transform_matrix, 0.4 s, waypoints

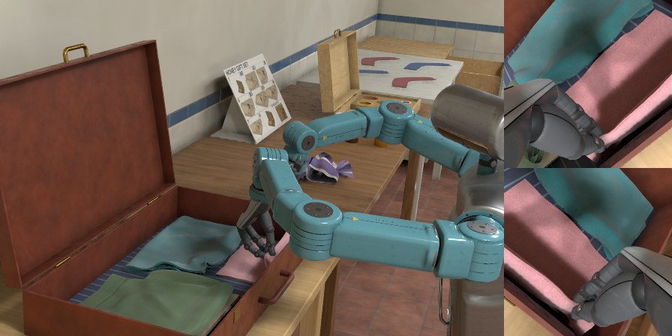R 586 -88 88, -48 -1 -88, 88 2 -48, 0, tips 15 37 126, 22 51 126, 6 50 125. L 581 102 87, -48 -1 -88, -88 -2 48, 0, tips 15 -36 126, 21 -51 126, 6 -51 126. Base. Camera 64 1562 830, 34 -88 -33, -92 -38 6
right matrix: -0.023 0.879 -0.476 0.586 1.000 0.023 -0.007 -0.088 0.004 -0.476 -0.879 0.088; gripper: 0.000; thumb: 0.015 0.037 0.126; index: 0.022 0.051 0.126; middle: 0.006 0.050 0.125
left matrix: 0.020 -0.877 -0.479 0.581 -1.000 -0.016 -0.013 0.102 0.004 0.479 -0.878 0.087; gripper: 0.000; thumb: 0.015 -0.036 0.126; index: 0.021 -0.051 0.126; middle: 0.006 -0.051 0.126
base: 0.000 0.000 0.000

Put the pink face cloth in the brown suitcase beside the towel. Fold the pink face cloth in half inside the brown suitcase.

right matrix: -0.023 0.879 -0.476 0.584 1.000 0.022 -0.007 -0.088 0.004 -0.476 -0.879 0.083; thumb: 0.020 0.076 0.106; index: 0.018 0.026 0.113; middle: 0.005 0.039 0.119
left matrix: 0.021 -0.878 -0.479 0.580 -1.000 -0.016 -0.014 0.102 0.004 0.479 -0.878 0.082; thumb: 0.020 -0.075 0.107; index: 0.019 -0.026 0.114; middle: 0.005 -0.039 0.119
